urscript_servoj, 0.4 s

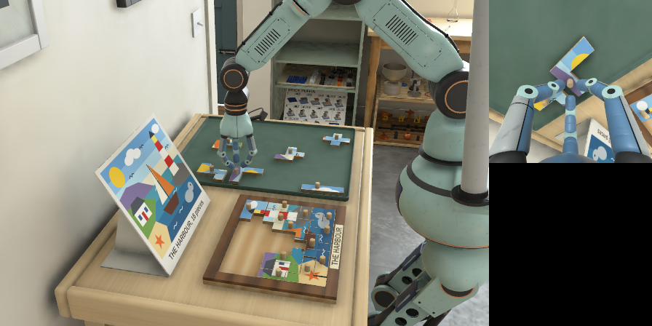R joints -15 36 95 -3 42 -100, 504 137 53, 0 0 -100, -45 89 0, 22, tips 0 -19 147, 17 9 146, -16 9 146. Torso joints 291. Base. Camera 8 1284 729, 33 -81 -48, -93 -38 -1
servoj([-0.2576, 0.6306, 1.6596, -0.0443, 0.7374, -1.7531])
rq_move(216)
set_thumb([0.000, -0.019, 0.147])
set_index([0.017, 0.009, 0.146])
set_middle([-0.016, 0.009, 0.146])
set_torso([0.291])
set_base([0.000, 0.000, 0.0000])

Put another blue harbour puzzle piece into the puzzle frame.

servoj([-0.2585, 0.6491, 1.6553, -0.0445, 0.7234, -1.7519])
set_index([0.016, 0.009, 0.146])
set_middle([-0.015, 0.008, 0.146])
set_base([0.000, 0.000, -0.0001])
